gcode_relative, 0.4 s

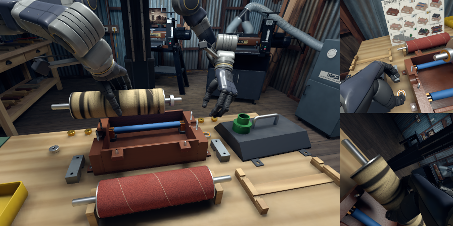R 452 -76 169, -1 27 -96, -100 -6 0, 65, tips 16 8 124, 21 87 125, 4 88 125, -12 88 122, -27 85 109. L 426 217 117, 0 -42 -91, -99 -16 7, 46, tips 15 -16 124, 24 -77 126, 6 -77 126, -10 -41 64, -22 -39 57. Base. Camera 931 -14 397, -86 16 -48, 18 98 0

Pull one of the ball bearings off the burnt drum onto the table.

T1 G91 G1 X0.1 Y35.3 Z-6.0 A0.3 B-0.2 C-0.2 S50.3
T1 M100 (thumb) -1.2 0.1 0.1
T1 M100 (ring) 0.1 -1.1 -0.2
T2 G91 G1 X3.6 Y3.1 Z51.6 A-22.2 B6.5 C5.3 S45.8
T2 M100 (ring) 0.0 1.0 1.6
